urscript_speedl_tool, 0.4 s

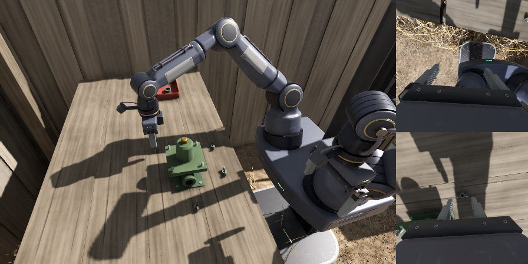R -162 583 617, 0 100 0, -16 0 99, 44. L 308 468 322, 0 100 0, -29 0 96, 110. Base. Camera 641, 0 66 75, 100 0 0

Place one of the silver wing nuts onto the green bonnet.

speedl(in_tool([0.002, 0.003, 0.021, 0.00, 0.01, 0.02]), a=5) # right
rq_move(153) # right
speedl(in_tool([0.000, 0.000, 0.000, 0.00, 0.00, 0.00]), a=5) # left
rq_move(0) # left
set_base([0.000, 0.000, 0.000])
